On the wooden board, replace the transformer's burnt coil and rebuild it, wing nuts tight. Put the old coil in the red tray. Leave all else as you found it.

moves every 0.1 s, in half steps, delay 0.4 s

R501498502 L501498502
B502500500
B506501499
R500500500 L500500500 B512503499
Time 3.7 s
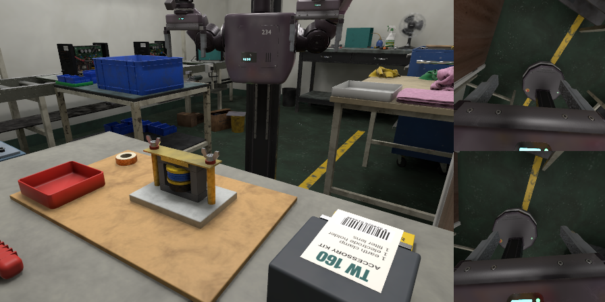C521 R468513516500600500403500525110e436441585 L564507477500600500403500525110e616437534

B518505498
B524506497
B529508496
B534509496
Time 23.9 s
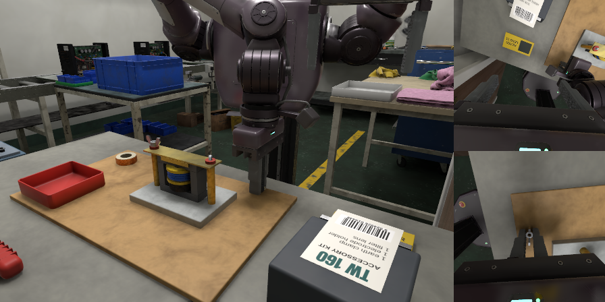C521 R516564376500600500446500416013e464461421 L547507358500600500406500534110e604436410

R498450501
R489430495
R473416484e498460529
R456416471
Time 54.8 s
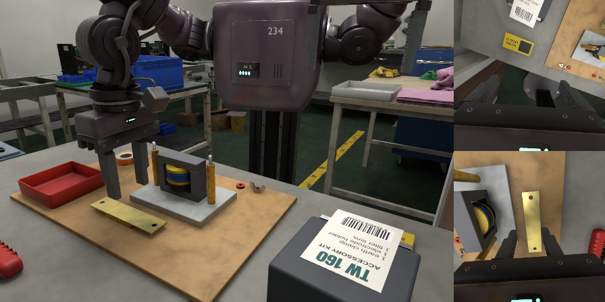C521 R464550357500600500446500416045e442463428 L547507358500600500406500534110e604436411

R536514527e501504496
R517526513e498514491
R505530505e497516489
R499520504e498510493
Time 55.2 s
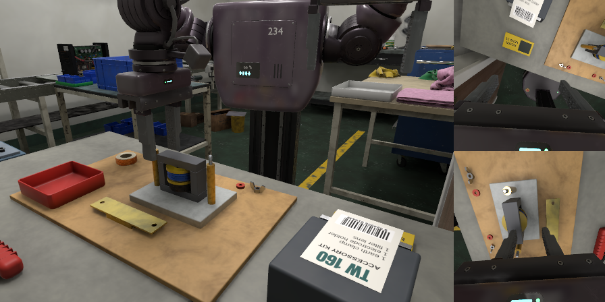C521 R476541365500600500446500416045e444455433 L547507358500600500406500534110e604436411

hold
hold
R501498502
R501498502500500500460
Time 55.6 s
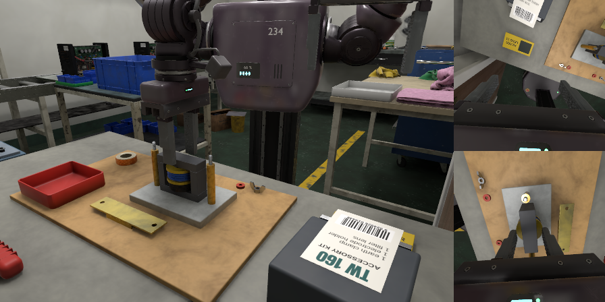C521 R482544369500600500446500416045e444456432 L547507358500600500406500534110e604436411

R499498502500500500460
R499498502500500500460
hold
R499500502500500500465
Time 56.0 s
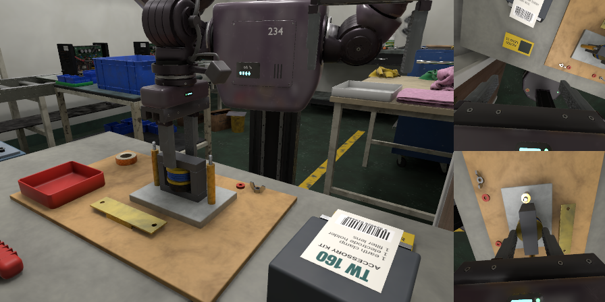C521 R482546370500600500446500416045e444457432 L547507358500600500406500534110e604436411

hold
R499498504
R502488509
R510480517
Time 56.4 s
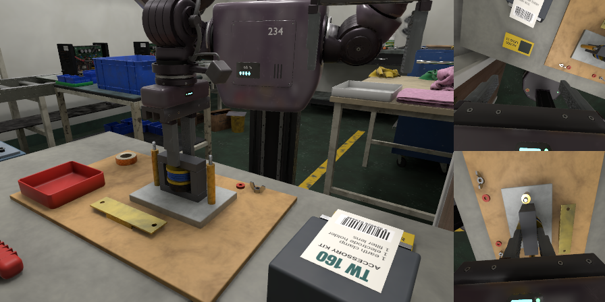C521 R483546369500600500446500416028e444457432 L547507358500600500406500534110e604436411

R524486540
R536502562
R544526573
R544546573e487516496
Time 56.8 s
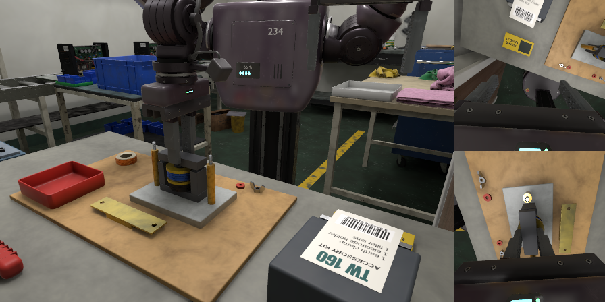C521 R483545370500600501446500416026e444456432 L547507358500600500406500534110e604436411

R535562560e494524486
R525568543e496532478
R516560525e500530479
R507546512e502522484
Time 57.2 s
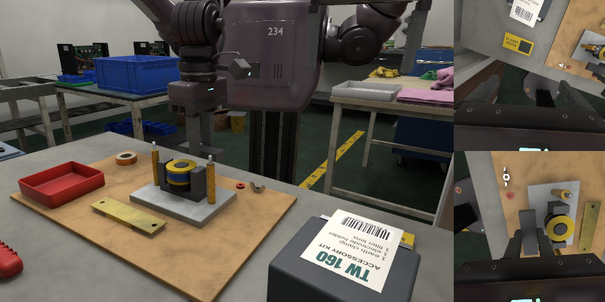C521 R491548384499600500446500416026e440456434 L547507359500600500406500534110e604436411

R500524506
hold
R499500502
hold
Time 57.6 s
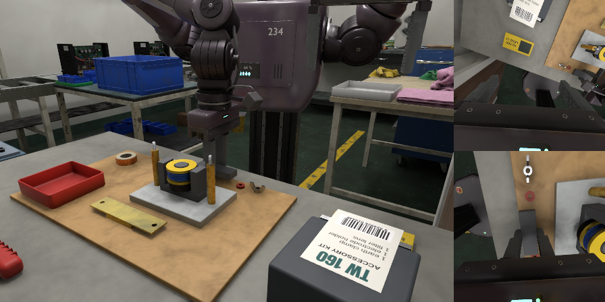C521 R496562391500600501446500416026e440462430 L547507358500600500406500534110e604437411

R499500502500500500540
hold
hold
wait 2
R499500502
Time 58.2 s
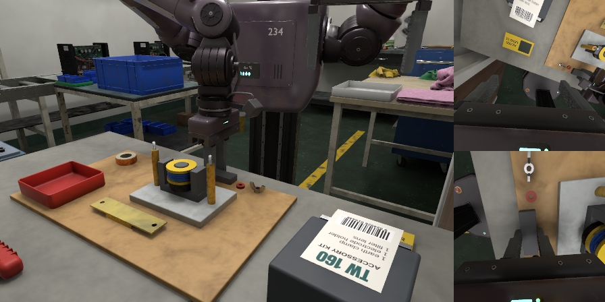C521 R496563391500600501446500416026e440463429 L547507358500600500406500534110e604437411

hold
hold
R499496502
R499476502
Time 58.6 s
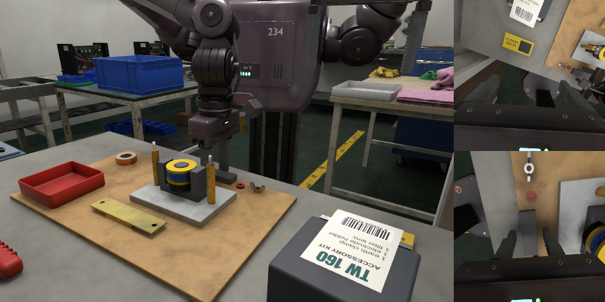C521 R496564391500600501446500416055e440463429 L547507358500600500406500534110e604437411

R498454499
R492436491
R485428481
R476434466
